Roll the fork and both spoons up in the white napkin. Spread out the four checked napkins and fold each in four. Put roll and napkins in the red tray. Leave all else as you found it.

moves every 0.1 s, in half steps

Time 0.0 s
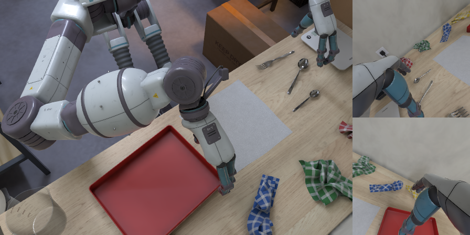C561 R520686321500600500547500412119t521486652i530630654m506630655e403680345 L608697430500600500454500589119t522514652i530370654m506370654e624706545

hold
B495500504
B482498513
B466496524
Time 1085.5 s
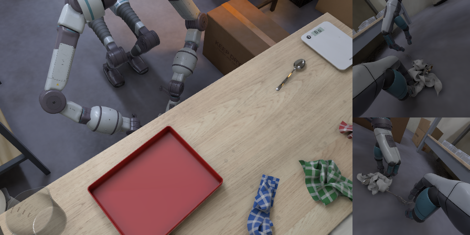C561 R465932455500600500600500507030t522533653i530583655m506583655e348811448 L485944497500600500516500599000t521450651i526433653m505434652e527848623

hold
hold
hold
hold
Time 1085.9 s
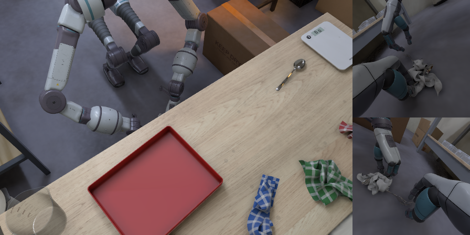C561 R465932455500600500600500507030t522533653i530583655m506583655e348811448 L485944497500600500516500599000t521450651i526433653m505434652e527848623

hold
hold
hold
hold
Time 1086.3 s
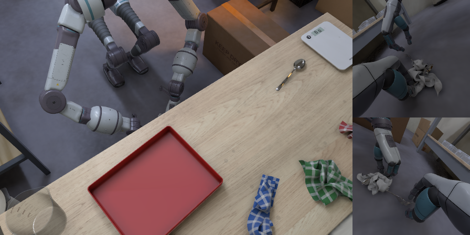C561 R465932455500600500600500507030t522533653i530583655m506583655e348811448 L485944497500600500516500599000t521450651i526433653m505434652e527848623

hold
hold
hold
hold
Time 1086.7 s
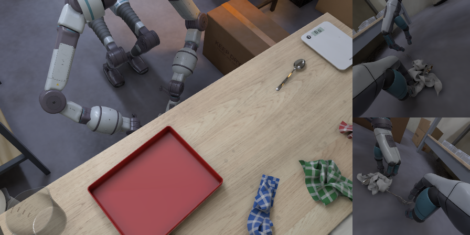C561 R465932455500600500600500507030t522533653i530583655m506583655e348811448 L485944497500600500516500599000t521450651i526433653m505434652e527848623

hold
hold
hold
hold
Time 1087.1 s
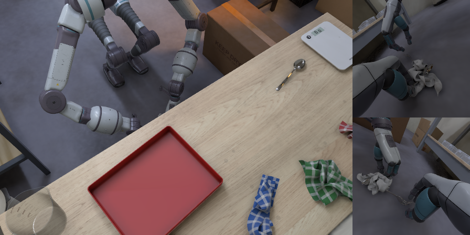C561 R465932455500600500600500507030t522533653i530583655m506583655e348811448 L485944497500600500516500599000t521450651i526433653m505434652e527848623

hold
hold
hold
hold
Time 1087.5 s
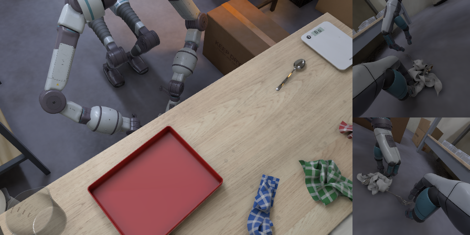C561 R465932455500600500600500507030t522533653i530583655m506583655e348811448 L485944497500600500516500599000t521450651i526433653m505434652e527848623

hold
hold
R494500501 L498500500500502500500
R486502503 L494500497500506500500
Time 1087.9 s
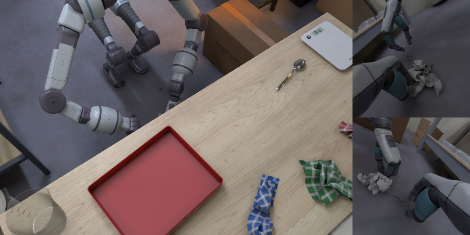C561 R464932455500600500600500507030t522533653i530583655m506583655e348811448 L485944497500600500517500598000t521450651i526433653m505434652e527848623

R480502502 L488500495500510502500
R478502504 L484500495500514502500
R471502505500502500500 L485500493500516500500
R467504505 L485500493502516500500
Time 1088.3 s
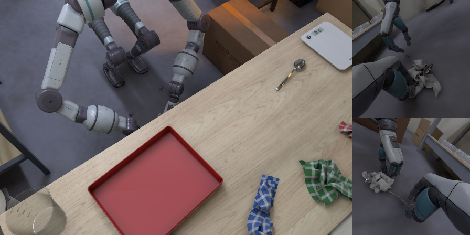C561 R458933456500600500600500506030t522533653i530583655m506583655e343810450 L482945496500600499527501596000t521450651i526433653m505434652e531847619

R466504503 L483500490502518500500
R465504505 L481500490500518500500
R463504505500502500500 L479498490500520502500
R463502505 L479500492502520502500
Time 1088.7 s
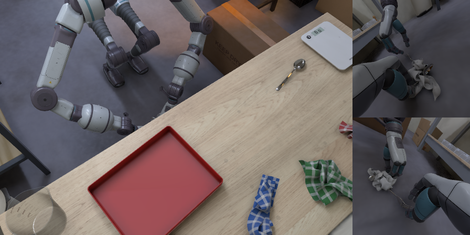C561 R452933457500600500600500505030t522533653i530583655m506583655e337809451 L478944494500600499539501592000t521450651i526433653m505434652e535845613

R463504505 L481500490502520500500
R463504505500502500500 L481500490502518500500
R467504507 L483498490500518502500
R467504505 L483500490500516502500
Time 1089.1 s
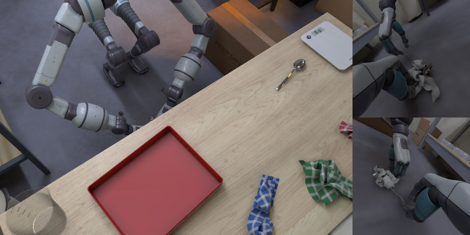C561 R444934458500600500600500504030t522533653i530583655m506583655e332807454 L474944492500600499552501585000t521450651i526433653m505434652e539842605

R472502503 L485500493502516500500
R476502504 L485500493502514500500
R482502502500502500500 L488498495502510502500
R486502501 L492500497502508502500
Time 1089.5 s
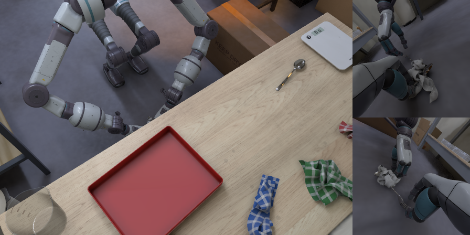C561 R439935458500600500600500503030t522533653i530583655m506583655e328806455 L471944491500600500560500580000t521450651i526433653m505434652e541840599

R492502501 L498500498500504500500
hold
hold
hold
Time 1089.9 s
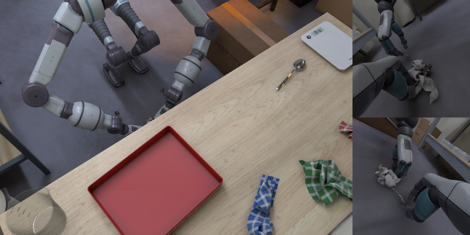C561 R438935459500600500600500503030t522533653i530583655m506583655e327806455 L471944491500600500560500580000t521450651i526433653m505434652e542840598

L500500500
hold
hold
hold
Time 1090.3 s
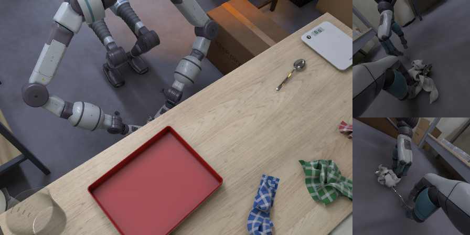C561 R438935459500600500600500503030t522533653i530583655m506583655e327806455 L471944491500600500560500580000t521450651i526433653m505434652e542840598

hold
hold
R500508500t500502500i500497500m500498500
R500516500t500501500i500498500m500499500
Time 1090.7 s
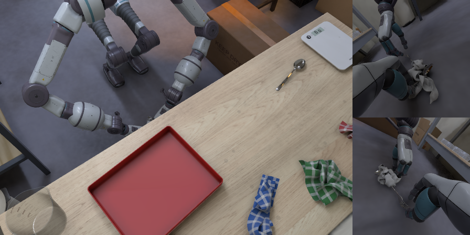C561 R438936459500600500600500503028t522534653i530582655m506582655e327806455 L471944491500600500560500580000t521450651i526433653m505434652e542840598

R502524500500498500500t500507498i500495498m500498499
R502528500t500501500i500498500m500498500
R502532498500498500500t500502500i500498500m500499500
R502532500t500508498i500494499m500497499
